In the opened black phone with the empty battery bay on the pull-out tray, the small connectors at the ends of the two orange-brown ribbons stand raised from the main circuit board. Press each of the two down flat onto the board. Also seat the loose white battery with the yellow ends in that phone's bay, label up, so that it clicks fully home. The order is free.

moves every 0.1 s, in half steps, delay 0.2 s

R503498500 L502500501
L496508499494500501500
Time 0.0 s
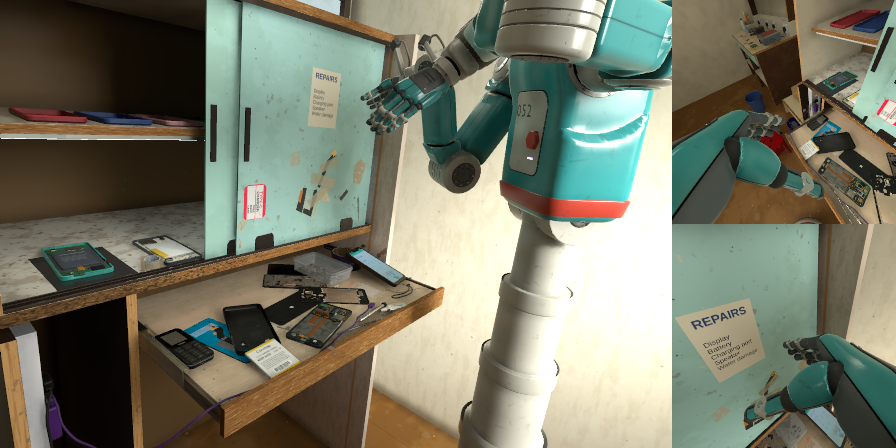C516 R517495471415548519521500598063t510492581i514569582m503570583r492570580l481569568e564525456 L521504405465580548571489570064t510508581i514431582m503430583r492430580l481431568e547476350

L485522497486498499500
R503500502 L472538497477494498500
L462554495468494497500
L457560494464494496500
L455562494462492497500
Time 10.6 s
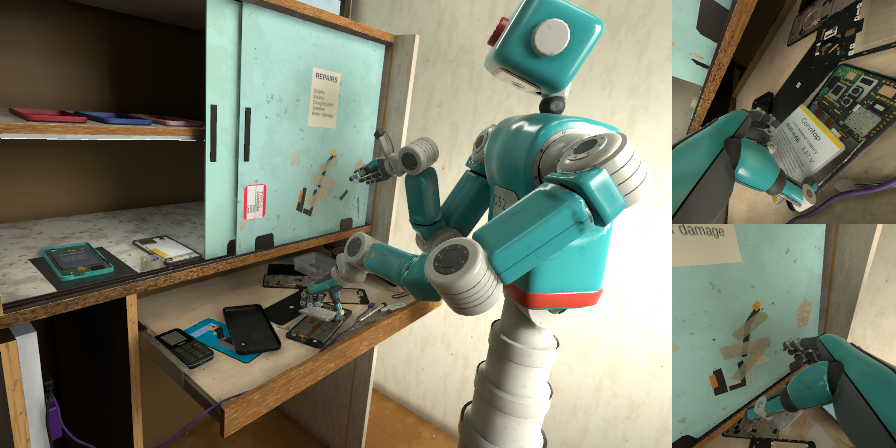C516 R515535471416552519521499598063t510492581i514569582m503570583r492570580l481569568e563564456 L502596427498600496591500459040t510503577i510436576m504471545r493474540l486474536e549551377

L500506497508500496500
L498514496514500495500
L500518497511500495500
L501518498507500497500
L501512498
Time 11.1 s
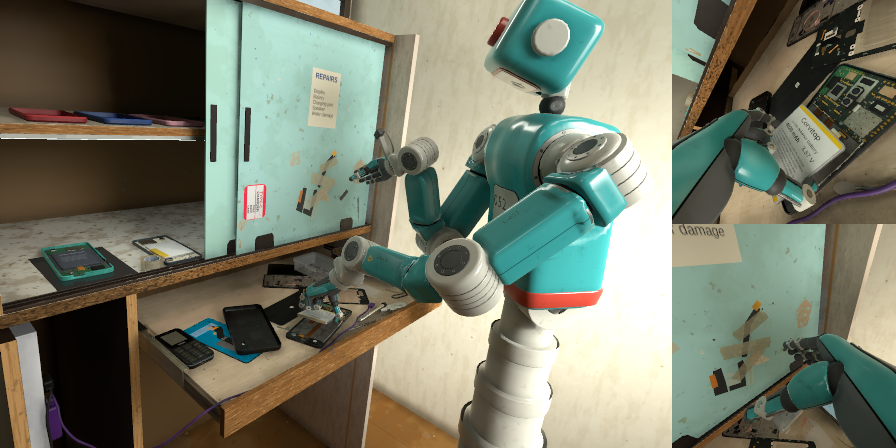C516 R515535471416552519521499598063t510492581i514569582m503570583r492570580l481569568e563564456 L501598427500600501591500459040t510503577i510436576m504471545r493474540l486474536e549552377

L501508498
L503504500
hold
Lt501495500m500500499r500499499l500500499
hold
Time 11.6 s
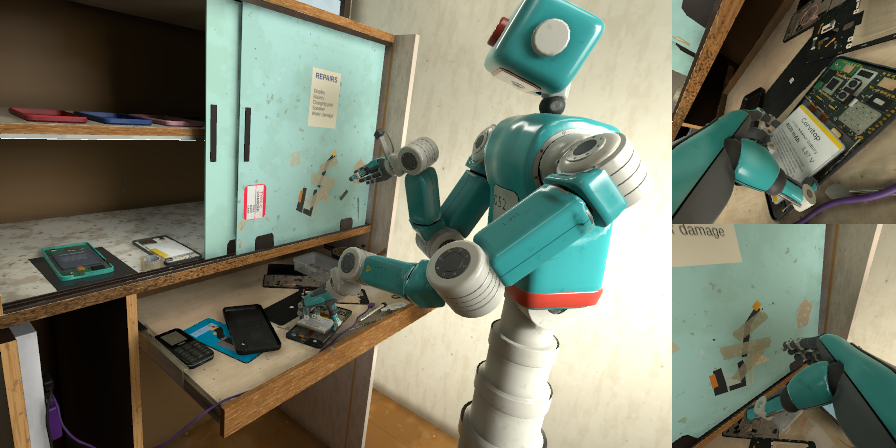C516 R515535471416552519521499598063t510492581i514569582m503570583r492570580l481569568e563564456 L501602427502600504591500459040t510503577i510436576m504471545r493474540l486474536e550553378

Lt501496500i500505500
Lt500499500i500502500m500500501r500500501l500500501
Lt499501501i500499501m500500501
Lt499503503i500497503
Lt499502502r500501500
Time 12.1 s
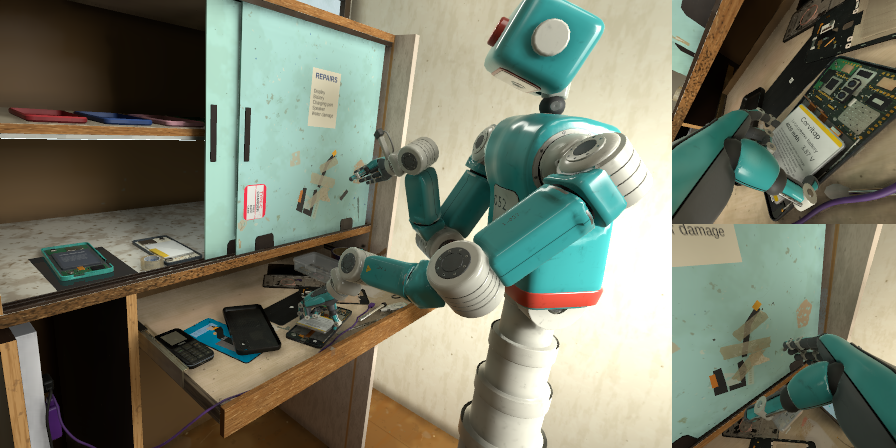C516 R515535471416552519521499598063t510492581i514569582m503570583r492570580l481569568e563564456 L501602427502600504591500459041t511503577i510435576m504471544r493473540l486474536e550553378

Li500498502
Lm500500501r500500501
L503494500
L503488500
L504478498503502507500m500500501r500500501l500500501
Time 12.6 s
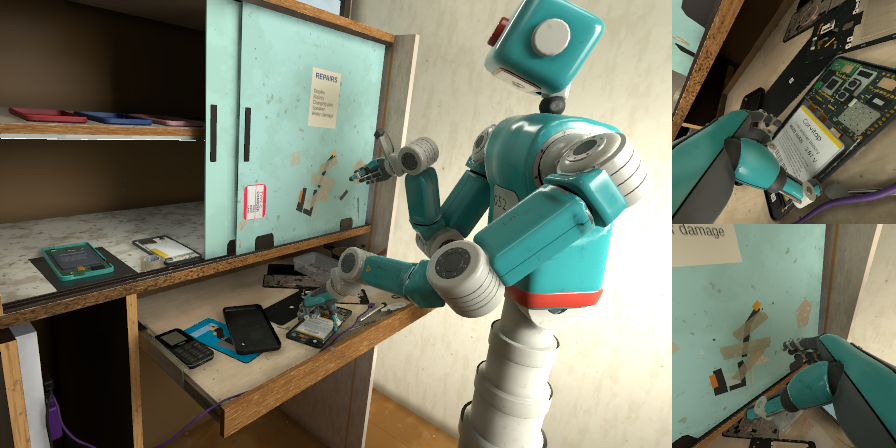C516 R515535471416552519521499598063t510492581i514569582m503570583r492570580l481569568e563564456 L501601427502600504591500459045t510506579i510431579m504471545r493474541l485473537e550553378

L504472498505504516500t500501500m500500502r500500501l501501502
L505476496510504524500m500500502r500500502
L507484497513506529500m500500502r500500501
L507488497515508533500r500500501l500500501
L507490497516510536500
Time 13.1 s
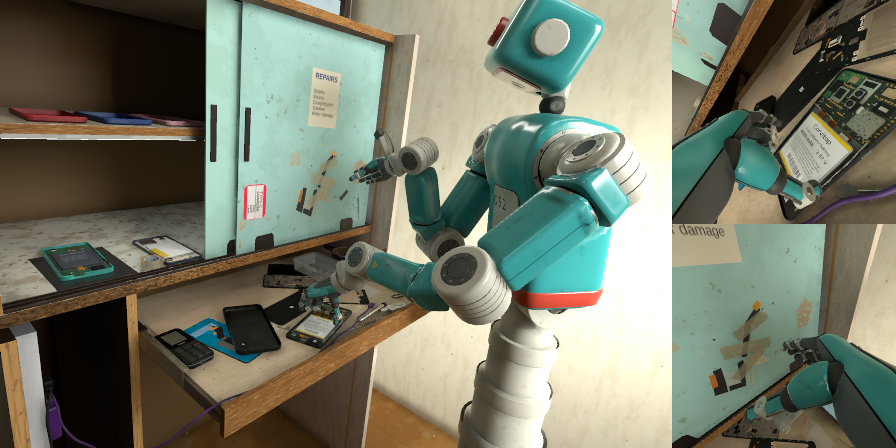C516 R515535471416552519521499598063t510492581i514569582m503570583r492570580l481569568e563564456 L501597427491599507590511457045t510506579i510431579m504471547r493474543l486474538e552554373

L506490499514508535500
L506492499513508529500
L504496498507506517500
L503498500503502507500
hold
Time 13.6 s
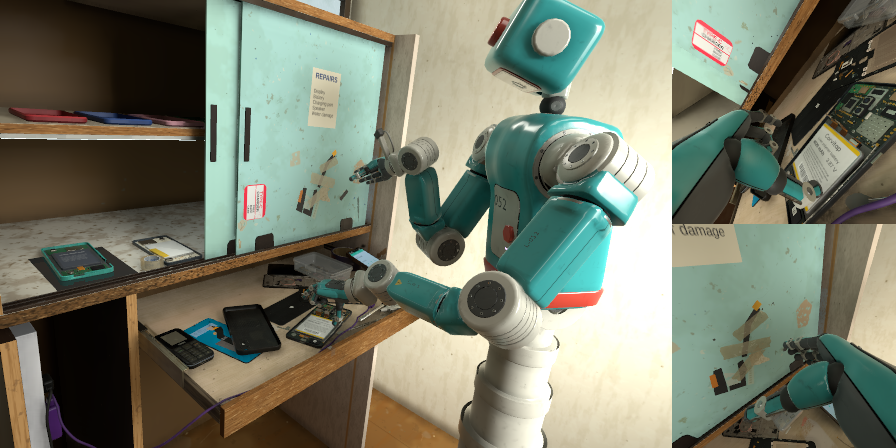C516 R515535471416552519521499598063t510492581i514569582m503570583r492570580l481569568e563564456 L501594427464590522578543454046t510507579i510431579m504471549r493474544l486474539e560559369

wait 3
Lt503498501i501498500m500500501
Lt522485502i502492498m500501510r500500503l500500501
Lt537466494i504484493m499481530r499494523l500501509
Lt536449481i506478486m498447530r496466536l495486526
Lt514442470i506483488m499432511r495437521l488457524
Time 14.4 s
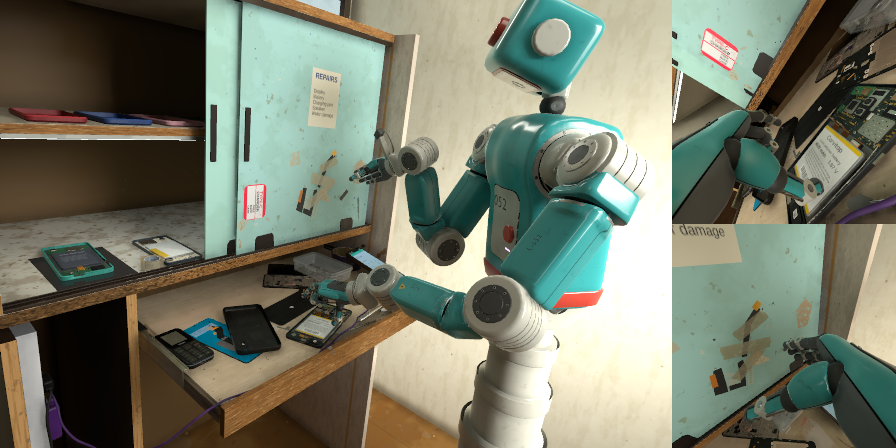C516 R515535471416552519521499598063t510492581i514569582m503570583r492570580l481569568e563564456 L501594427461589523576545454044t515504581i511429579m504472551r493474544l486474539e561560369

Lt492453473m500447492r496436499l488448510
Li502496496r498460485l491460494
Lt490489493i500501501m501494495r500486489l497484492
Lt496502502i496514512m500513508r500502501
Lt496513508i493536519m500544510r502532513l501513507
